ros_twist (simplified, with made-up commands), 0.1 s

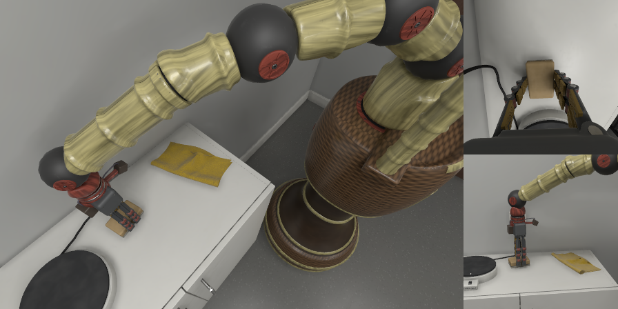R 448 686 36, 0 0 -100, -98 -20 0, 59. Camera 67 654 703, 36 -42 -84, -76 -65 0

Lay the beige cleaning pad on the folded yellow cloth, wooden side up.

twist: {linear: {x: -0.006, y: -0.089, z: 0.101}, angular: {x: -0.02, y: 0.02, z: -0.43}}
gripper: {position: 0.038}
